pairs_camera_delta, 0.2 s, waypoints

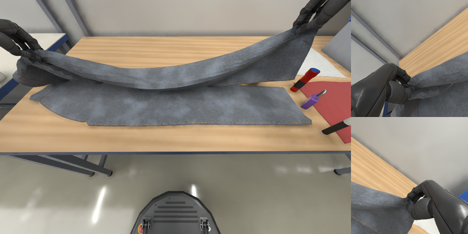R 346 -237 324, 1 31 95, 3 -95 31, 0, tips 19 48 121, 21 61 126, 5 54 124, -13 51 122, -27 53 109. L -446 -193 377, 0 34 94, 2 94 -34, 0, tips 17 -45 121, 20 -62 125, 4 -57 125, -13 -54 122, -27 -55 109. Base. Head 0 38. Camera 348, 0 -56 -83

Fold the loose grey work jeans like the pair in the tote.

R: position x=+1 y=+14 z=+12 rotation rx=+0.4 ry=-0.7 rz=-0.1 thumb thumb_x=+4 thumb_y=+36 thumb_z=-25 index index_x=-2 index_y=-31 index_z=-15 middle middle_x=+0 middle_y=-12 middle_z=-6 ring ring_x=+0 ring_y=+1 ring_z=+0 little little_x=+0 little_y=+0 little_z=+0 | L: position x=+0 y=+7 z=+3 rotation rx=+0.4 ry=+0.6 rz=+0.8 thumb thumb_x=+5 thumb_y=-37 thumb_z=-26 index index_x=+0 index_y=+28 index_z=-13 middle middle_x=+1 middle_y=+13 middle_z=-7 ring ring_x=+0 ring_y=+1 ring_z=+0 little little_x=+0 little_y=+0 little_z=+0 | base forward=+0 left=+0 turn_left=+0.0 | head pan=+0.1 tilt=+0.0
